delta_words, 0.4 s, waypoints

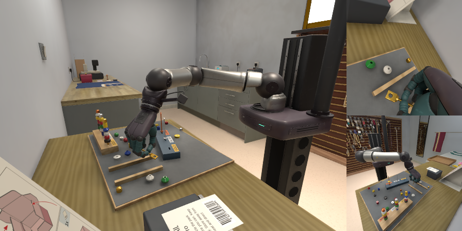R -89 285 510, 3 99 12, -53 12 -84, 0, tips 18 37 106, 19 50 108, 7 44 69, -10 41 61, -21 40 55. Base. Camera 334, -1 30 96, 100 2 0

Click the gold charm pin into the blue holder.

R right 23 up 15 away 29 tipaway 12 ccw 22 tipleft 15t500502499i501496497m500500500r500500501l500499500 B500500500
